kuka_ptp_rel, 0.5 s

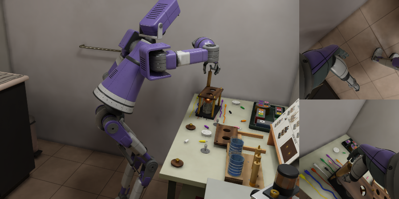R joints 124 8 -91 85 60 -99 102, 575 32 1011, 0 1 -100, 88 -47 0, 55, tips 15 11 124, 24 81 125, 6 82 125, -10 40 66. L joints -4 24 13 63 43 -59 19, 17 366 485, -53 -61 -59, -30 -52 80, 96, tips 15 12 123, 21 -106 124, 4 -106 125, -13 -107 122. Torso joints 408. Base. Camera -553 -1482 1512, 38 85 -37, 92 -39 5

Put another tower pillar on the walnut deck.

R: PTP_REL {A1 3.93, A2 0.11, A3 1.00, A4 -0.55, A5 3.35, A6 -1.31, A7 -1.54}
L: PTP_REL {A1 -0.25, A2 0.03, A3 0.10, A4 0.56, A5 0.03, A6 -0.17, A7 0.18}
SET_torso({t1 -1.4})
